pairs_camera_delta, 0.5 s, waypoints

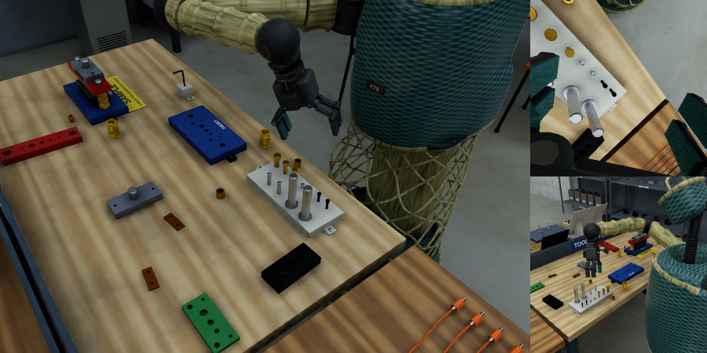R 107 -104 1043, 35 72 61, 88 -3 -47, 112. Base. Camera 1632, 1 -74 -67

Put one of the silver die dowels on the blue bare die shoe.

position x=-99 y=+9 z=+40 rotation rx=+1.6 ry=-13.7 rz=+15.8 | base forward=+0 left=+0 turn_left=+0.0
